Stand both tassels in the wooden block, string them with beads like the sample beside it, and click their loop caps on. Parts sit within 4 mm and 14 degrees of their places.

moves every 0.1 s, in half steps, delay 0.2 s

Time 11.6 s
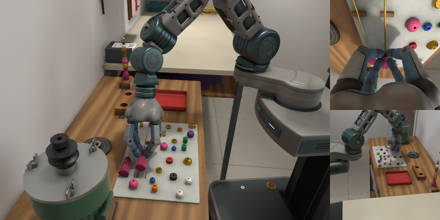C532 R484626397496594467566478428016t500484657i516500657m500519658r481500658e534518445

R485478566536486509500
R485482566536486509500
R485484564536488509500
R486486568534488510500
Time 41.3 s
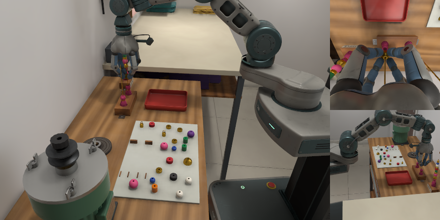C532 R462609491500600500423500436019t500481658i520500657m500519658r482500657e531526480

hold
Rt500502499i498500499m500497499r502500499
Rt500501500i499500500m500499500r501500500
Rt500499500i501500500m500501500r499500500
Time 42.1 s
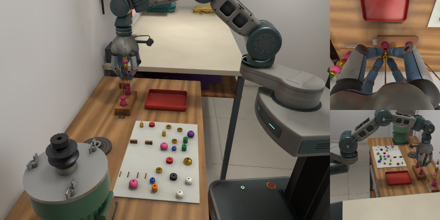C532 R462609491500600500423500436023t500479658i522500657m500521658r480500657e531526480

hold
R500496500r498500500
R500476500
R500452500
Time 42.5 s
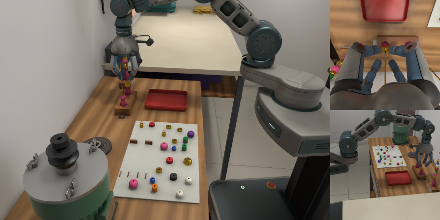C532 R462609491500600500423500436036t500473658i527500657m500527657r473500657e531526480

R500428500
R499410498
R504402490
R512404480
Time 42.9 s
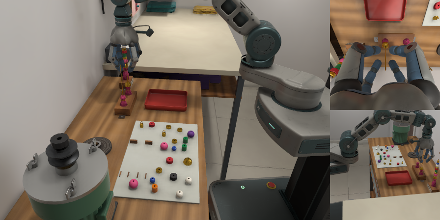C532 R462598491500600500423500436036t500473658i528500657m500528657r473500657e532524479

R527426455
R540456428
R549488412
R552510408e553470477
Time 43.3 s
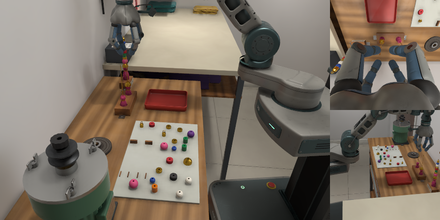C532 R465580485500600500423500436036t500473658i528500657m500528657r473500657e536518476

R551524413
R552530415
R549536412
R549540412
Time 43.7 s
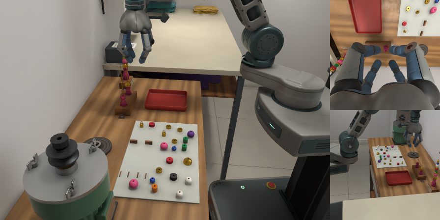C532 R476583466499600501423500436036t500473658i528500657m500528657r473500657e547511470

R549542416
R549542416
R549544416
R547546417
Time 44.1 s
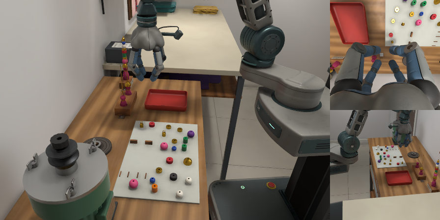C532 R487591448500600501423500436036t500473658i528500657m500528657r473500657e554507465

R547548419
R547548419
R547546419
R547546419
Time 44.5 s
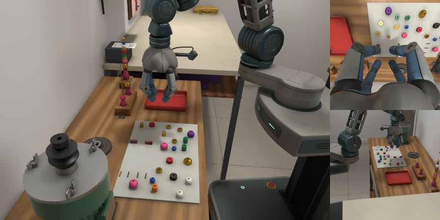C532 R497601431500600500423500436036t500473658i528500657m500528657r473500657e556506459

R547548419
R547548417e491514456
R545546418e493514455
R544542422e492516452
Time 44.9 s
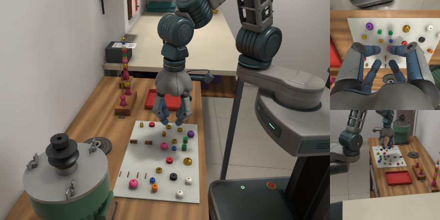C532 R507611414500600500423500436036t500473658i528500657m500528657r473500657e555507451

R540534433
R532522444
R518510469
hold
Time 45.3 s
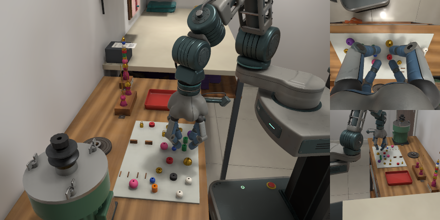C532 R516619398500600501423500436036t500473658i528500657m500528657r473500657e554510441

R501500502
R501500502
hold
R500516500
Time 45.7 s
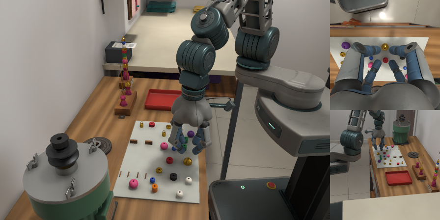C532 R517620396500600500423500436036t500473658i528500657m500528657r473500657e554510439

R500546500
R498560501
R498554501
R501538502
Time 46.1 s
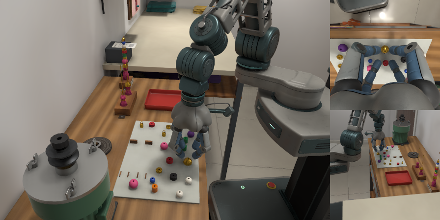C532 R517626396500600500423500436036t500473658i528500657m500528657r473500657e552512437

R502524499
R500514500
R500506500
hold
